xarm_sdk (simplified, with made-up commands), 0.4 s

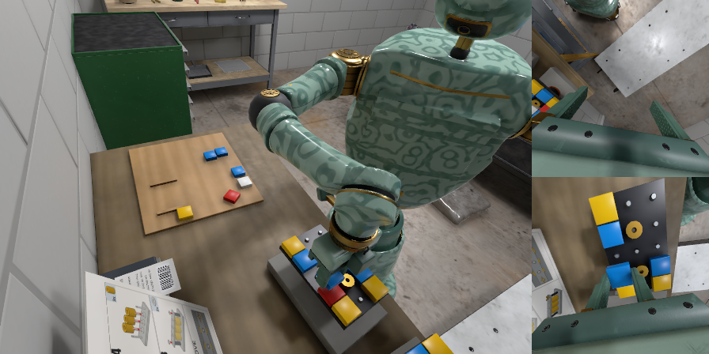R 574 -111 154, -1 0 -100, -84 55 1, 37. L 507 356 257, 0 0 -100, 0 100 0, 110. Base. Camera 882 -148 625, -70 -25 -67, -40 91 7
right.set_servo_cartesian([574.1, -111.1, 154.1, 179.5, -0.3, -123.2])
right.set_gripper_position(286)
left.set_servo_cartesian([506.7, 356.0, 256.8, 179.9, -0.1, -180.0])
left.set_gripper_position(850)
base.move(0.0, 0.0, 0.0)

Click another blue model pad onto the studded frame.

right.set_servo_cartesian([576.4, -110.1, 144.5, 179.7, 0.2, -122.7])
right.set_gripper_position(1)
left.set_servo_cartesian([506.3, 355.4, 257.2, 179.9, 0.0, -180.0])
